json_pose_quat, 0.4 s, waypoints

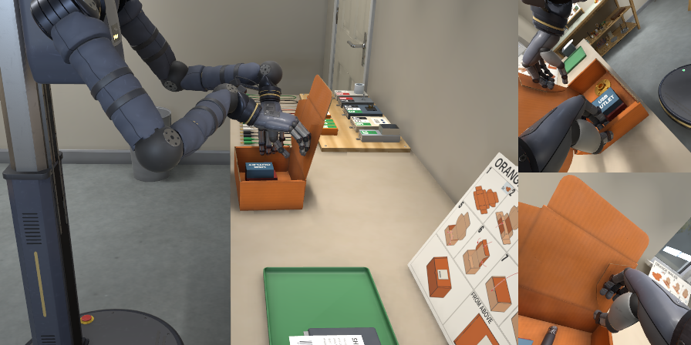R 561 -63 980, 40 3 -92, 91 -15 39, 29, tips 15 25 124, 21 69 125, 4 69 125, -13 70 121, -27 72 109. L 497 116 912, 1 5 -100, 4 100 5, 3, tips 16 -37 124, 20 -55 125, 4 -55 124, -13 -53 121, -28 -53 109. Base. Camera 385 -1423 1505, 6 92 -40, 100 -5 3
{"right": {"position": [0.561, -0.063, 0.980], "rotation": [0.121, 0.740, 0.640, 0.167], "gripper": 0.029, "thumb": [0.015, 0.025, 0.124], "index": [0.021, 0.069, 0.125], "middle": [0.004, 0.069, 0.125], "ring": [-0.013, 0.070, 0.121], "little": [-0.027, 0.072, 0.109]}, "left": {"position": [0.497, 0.116, 0.912], "rotation": [0.005, 0.021, 0.999, 0.024], "gripper": 0.003, "thumb": [0.016, -0.037, 0.124], "index": [0.020, -0.055, 0.125], "middle": [0.004, -0.055, 0.124], "ring": [-0.013, -0.053, 0.121], "little": [-0.028, -0.053, 0.109]}, "base": [0.000, 0.000, 0.000]}

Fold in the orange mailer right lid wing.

{"right": {"position": [0.521, -0.075, 0.986], "rotation": [0.091, 0.696, 0.695, 0.154], "gripper": 0.031, "thumb": [0.015, 0.024, 0.124], "index": [0.020, 0.071, 0.126], "middle": [0.004, 0.069, 0.126]}, "left": {"position": [0.496, 0.118, 0.901], "rotation": [-0.001, 0.019, 0.999, 0.027], "gripper": 0.000, "thumb": [0.021, -0.078, 0.099], "index": [0.020, -0.032, 0.113], "middle": [0.005, -0.043, 0.119], "ring": [-0.012, -0.048, 0.119], "little": [-0.028, -0.054, 0.109]}}
